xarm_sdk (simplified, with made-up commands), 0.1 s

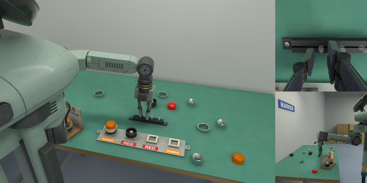R 676 -97 48, 0 0 -100, 26 -97 0, 21. Base. Camera -114 -499 716, 74 41 -52, 49 -87 1
arm.set_servo_cartesian([676.0, -97.2, 48.2, -179.9, 0.0, 15.2])
arm.set_gripper_position(149)
base.move(0.0, 0.0, 0.0)

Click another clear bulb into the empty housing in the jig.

arm.set_servo_cartesian([676.1, -96.8, 43.7, -179.9, -0.2, 15.1])
